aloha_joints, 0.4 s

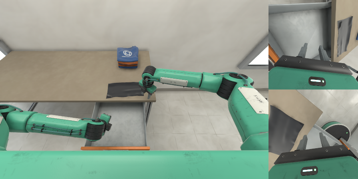R joints 70 27 -92 93 -109 79 -67, 572 -84 886, 1 0 -100, -71 -70 -1, 45. L joints 53 48 -106 133 9 -81 -11, 391 169 853, 52 -3 -85, 79 -35 50, 42. Torso joints 735. Base. Head 0 52. Camera 131 1 1518, 61 0 -79, 0 -100 0
[0.918, 0.837, -1.844, 2.324, 0.154, -1.412, -0.199, 0.38, 1.222, 0.473, -1.614, 1.622, -1.903, 1.382, -1.166, 0.41, 0.735, 0.000, 0.000, 0.000, -0.001, 0.907]

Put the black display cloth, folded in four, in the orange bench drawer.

[1.156, 0.871, -1.824, 2.195, 0.608, -1.229, -0.594, 0.38, 1.233, 0.442, -1.623, 1.592, -1.890, 1.380, -1.283, 0.41, 0.734, 0.000, 0.000, 0.000, -0.001, 0.907]
